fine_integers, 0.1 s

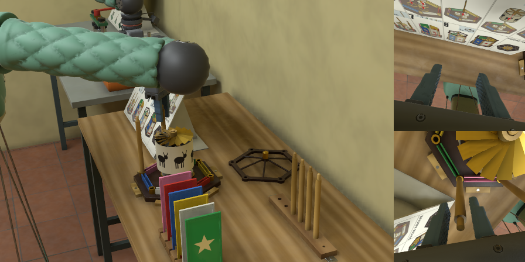R 619 -41 181, 0 -1 -100, -73 -69 0, 29. L 607 225 271, 0 0 -100, 0 -100 0, 50. Base. Camera 192 -1670 920, 28 86 -43, 94 -33 -4
61854,-4125,18067,28804,-12410,22,2864,60732,22492,27148,31402,-63,-71,5031,0,0,0

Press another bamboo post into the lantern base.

61845,-4137,18949,28804,-12415,27,2864,60667,22481,27171,31416,-61,-46,5031,-8,-6,-2
